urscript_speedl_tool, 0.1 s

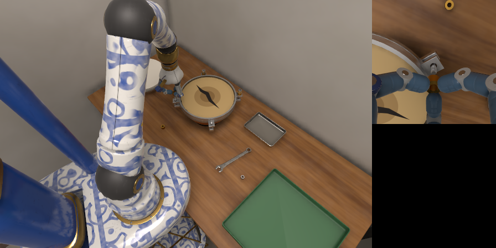R -101 719 632, -1 100 0, -55 0 84, 12, tips 0 -14 132, 12 7 132, -12 7 132. Base. Camera 1642, -6 83 55, 100 7 0

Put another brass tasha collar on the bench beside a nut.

speedl(in_tool([0.115, 0.008, -0.090, -0.02, -0.01, 1.20]), a=5)
rq_move(255)
set_thumb([0.000, 0.000, 0.000])
set_index([0.000, 0.000, 0.000])
set_middle([0.000, 0.000, 0.000])
set_base([0.000, 0.000, 0.00])
